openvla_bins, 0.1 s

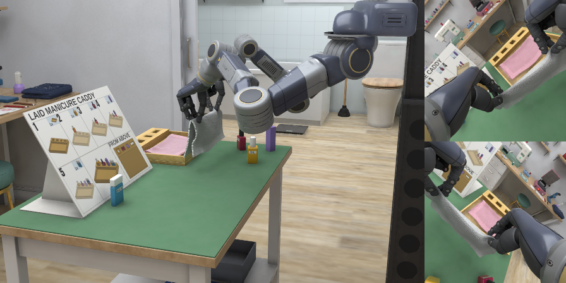R -3 -116 1847, 0 97 22, -99 -3 13, 1, tips 15 30 124, 25 47 125, 3 45 124, -10 43 56, -22 42 51. L -58 -73 1695, 3 95 30, 86 13 -49, 1, tips 15 -30 125, 25 -46 124, 8 -46 125, -10 -43 56, -22 -42 51. Base. Camera 556, -1 -96 -27

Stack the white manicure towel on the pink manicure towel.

126 121 145 128 128 128 1 128 128 128 128 128 128 128 128 128 128 128 128 128 128 128 126 121 145 127 127 128 0 128 128 128 128 128 128 128 128 128 128 128 128 128 128 128 128 128 128
